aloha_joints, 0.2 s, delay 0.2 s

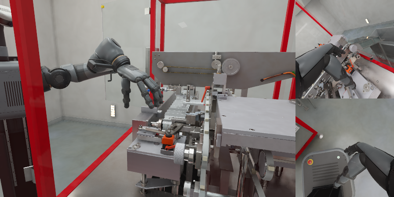R joints -31 6 -14 69 31 -33 25, 129 -177 481, -32 65 -69, 65 -38 -66, 96, tips 17 -13 122, 29 106 124, 6 107 125, -18 107 121. L joints -1 101 12 123 61 -70 63, 551 429 1201, 16 14 -98, -90 -38 -20, 96, tips 17 13 122, 29 -106 123, 6 -107 125, -18 -107 121. Torso joints 701. Camera 1084 182 1356, -86 45 -23, 46 89 1
[-0.024, 1.771, 0.202, 2.143, 1.057, -1.229, 1.106, 1.00, 0.017, 0.013, 0.122, 0.029, -0.106, 0.123, 0.006, -0.107, 0.125, -0.018, -0.107, 0.121, -0.539, 0.099, -0.236, 1.210, 0.547, -0.571, 0.442, 1.00, 0.017, -0.013, 0.122, 0.029, 0.106, 0.124, 0.006, 0.107, 0.125, -0.018, 0.107, 0.121, 0.701]

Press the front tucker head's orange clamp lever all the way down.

[0.199, 1.893, -0.234, 2.166, 0.806, -1.068, 1.401, 1.00, 0.017, 0.013, 0.122, 0.029, -0.106, 0.124, 0.006, -0.107, 0.125, -0.018, -0.107, 0.121, -0.539, 0.099, -0.236, 1.209, 0.548, -0.571, 0.442, 1.00, 0.017, -0.013, 0.122, 0.029, 0.106, 0.124, 0.006, 0.107, 0.125, -0.018, 0.107, 0.121, 0.701]
